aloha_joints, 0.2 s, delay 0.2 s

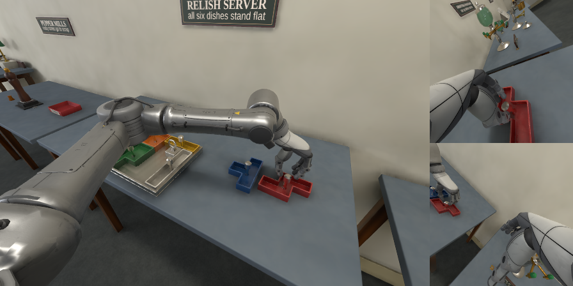R joints -1 94 50 116 -82 100 -151, 377 -417 298, 0 0 -100, 100 0 0, 104, tips 9 -10 133, 25 112 135, 7 113 135, -11 113 131. L joints 81 36 -68 110 81 -58 14, 571 -97 73, 0 0 -100, -21 98 0, 29, tips 15 -27 134, 25 -73 136, 6 -73 136, -11 -75 131. Torso joints 607. Base. Head 15 36. Camera 139 20 472, 78 21 -59, 26 -97 0
[1.415, 0.635, -1.180, 1.924, 1.410, -1.007, 0.236, 0.28, 0.015, -0.027, 0.134, 0.025, -0.073, 0.136, 0.006, -0.073, 0.136, -0.011, -0.075, 0.131, -0.014, 1.637, 0.878, 2.025, -1.423, 1.740, -2.631, 1.00, 0.009, -0.010, 0.133, 0.025, 0.112, 0.135, 0.007, 0.113, 0.135, -0.011, 0.113, 0.131, 0.607, 0.000, 0.000, 0.000, 0.261, 0.630]

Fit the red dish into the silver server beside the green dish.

[1.389, 0.629, -1.196, 1.925, 1.378, -0.991, 0.236, 0.15, 0.016, -0.033, 0.134, 0.025, -0.063, 0.135, 0.006, -0.064, 0.135, -0.011, -0.068, 0.131, -0.014, 1.637, 0.878, 2.025, -1.423, 1.740, -2.631, 1.00, 0.009, -0.010, 0.133, 0.025, 0.112, 0.135, 0.007, 0.113, 0.135, -0.011, 0.113, 0.131, 0.607, 0.000, 0.000, 0.000, 0.261, 0.630]
